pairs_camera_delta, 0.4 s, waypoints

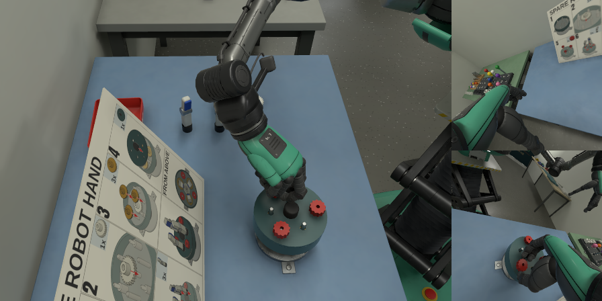R 87 59 683, -3 62 79, 83 45 -33, 30, tips 16 25 124, 24 70 126, 5 70 125, -10 42 58, -22 41 53. L 333 223 400, -2 62 78, 75 -51 42, 96, tips 15 12 123, 21 -106 124, 4 -106 125, -12 -107 122, -28 -104 102. Base. Camera 686, 2 -62 -78

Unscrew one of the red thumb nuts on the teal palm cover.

R: position x=+2 y=-1 z=+0 rotation rx=-1.5 ry=+30.9 rz=+38.6 grip=+2 thumb thumb_x=+0 thumb_y=-2 thumb_z=+0 index index_x=+0 index_y=+0 index_z=+0 middle middle_x=+1 middle_y=+0 middle_z=+0 ring ring_x=+0 ring_y=-1 ring_z=+6 little little_x=+0 little_y=-1 little_z=+5 | L: position x=+0 y=+0 z=+0 rotation rx=-0.1 ry=+0.0 rz=+0.0 | base forward=+0 left=+0 turn_left=+0.0
